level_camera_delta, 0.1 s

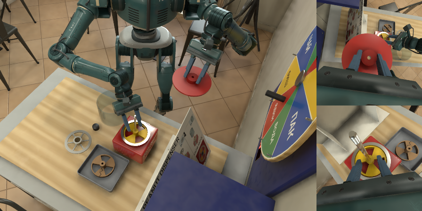R -46 875 497, 30 77 -57, -88 -1 -47, 42. L 162 635 566, -31 83 -47, -83 0 56, 39. Base. Camera 1037, 5 82 57, 100 -6 0

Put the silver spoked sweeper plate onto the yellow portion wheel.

R486481511501501500519 L500500500500500500490 B500500500
